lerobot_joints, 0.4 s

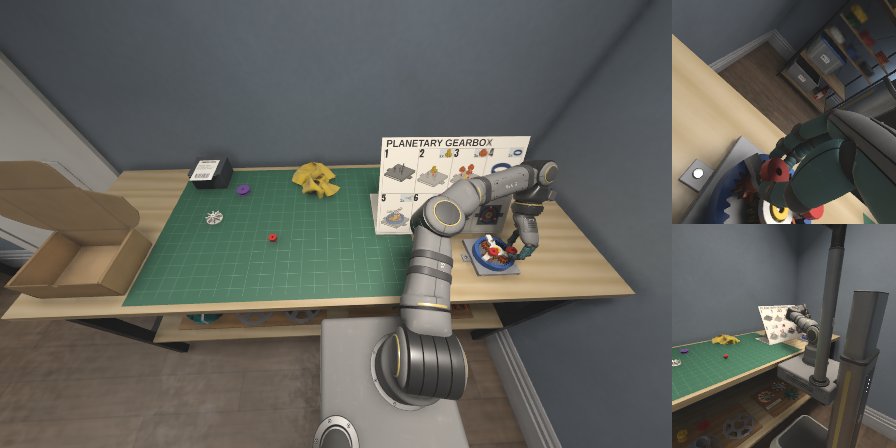R joints 8 74 -83 64 38 105 110, 326 -358 66, 0 -1 -100, -99 11 0, 18, tips 13 24 104, 20 55 105, 5 55 105. Torso joints 451. Base. Camera 15 155 616, 61 -2 -79, -4 -100 0
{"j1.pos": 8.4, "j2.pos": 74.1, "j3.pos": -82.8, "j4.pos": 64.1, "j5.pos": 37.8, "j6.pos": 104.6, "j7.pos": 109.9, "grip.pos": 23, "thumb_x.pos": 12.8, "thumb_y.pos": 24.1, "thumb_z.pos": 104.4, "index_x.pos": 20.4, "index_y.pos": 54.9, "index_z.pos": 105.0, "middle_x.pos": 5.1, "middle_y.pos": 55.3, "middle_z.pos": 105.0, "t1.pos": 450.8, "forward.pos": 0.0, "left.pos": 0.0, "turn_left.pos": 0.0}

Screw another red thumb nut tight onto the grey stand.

{"j1.pos": 24.0, "j2.pos": 67.8, "j3.pos": -62.7, "j4.pos": 49.7, "j5.pos": 33.4, "j6.pos": 115.7, "j7.pos": 141.6, "grip.pos": 4, "thumb_x.pos": 13.9, "thumb_y.pos": 33.1, "thumb_z.pos": 102.3, "index_x.pos": 19.3, "index_y.pos": 49.6, "index_z.pos": 103.8, "middle_x.pos": 5.6, "middle_y.pos": 50.8, "middle_z.pos": 103.7, "t1.pos": 451.9, "forward.pos": 0.1, "left.pos": 0.0, "turn_left.pos": 0.0}
